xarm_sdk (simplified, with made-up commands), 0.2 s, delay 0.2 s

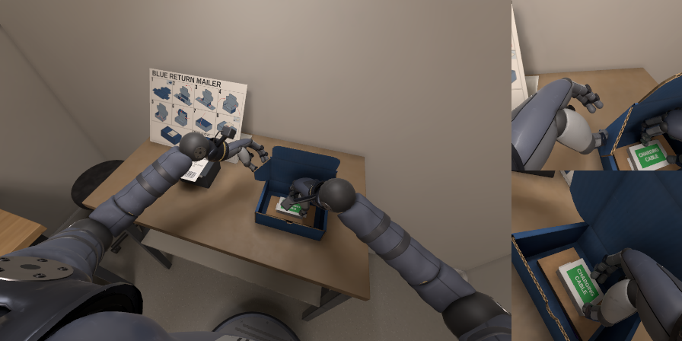R 493 -2 57, 0 0 -100, 87 50 0, 40, tips 14 19 124, 24 73 125, 6 75 125, -10 40 66, -21 39 60. L 551 136 138, 1 -71 -71, -100 0 -1, 35, tips 12 -24 124, 23 -73 125, 6 -74 125, -10 -40 66, -21 -39 60. Base. Head 17 49. Camera 123 24 613, 63 19 -75, 30 -96 0
right.set_servo_cartesian([493.3, -1.6, 56.6, -179.9, -0.2, 120.1])
right.set_gripper_position(355)
right.move_thumb(14.5, 18.8, 124.0)
right.move_index(23.6, 73.4, 125.0)
right.move_middle(6.5, 74.6, 125.1)
right.move_ring(-10.2, 39.7, 66.0)
right.move_little(-21.1, 39.4, 59.6)
left.set_servo_cartesian([550.6, 136.4, 138.4, -179.4, -44.9, -90.1])
left.set_gripper_position(309)
left.move_thumb(12.3, -23.7, 123.6)
left.move_index(23.5, -73.4, 125.2)
left.move_middle(6.5, -73.7, 125.0)
left.move_ring(-9.9, -40.3, 66.2)
left.move_little(-21.0, -39.0, 59.7)
base.move(0.0, 0.0, 0.0)
head.move(17.2, 48.8)

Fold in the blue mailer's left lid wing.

right.set_servo_cartesian([492.4, -2.7, 48.9, -179.6, -0.1, 120.1])
right.set_gripper_position(354)
right.move_thumb(15.1, 19.1, 124.1)
right.move_index(23.3, 76.4, 125.4)
right.move_middle(6.1, 74.3, 124.8)
right.move_ring(-10.2, 39.7, 65.9)
right.move_little(-20.8, 39.4, 59.8)
left.set_servo_cartesian([547.5, 93.7, 137.5, -179.7, -45.0, -90.1])
left.set_gripper_position(404)
left.move_thumb(16.8, -13.5, 124.7)
left.move_index(23.5, -74.5, 125.2)
left.move_middle(6.5, -73.9, 125.1)
left.move_ring(-10.2, -40.3, 66.8)
left.move_little(-21.3, -39.3, 59.5)
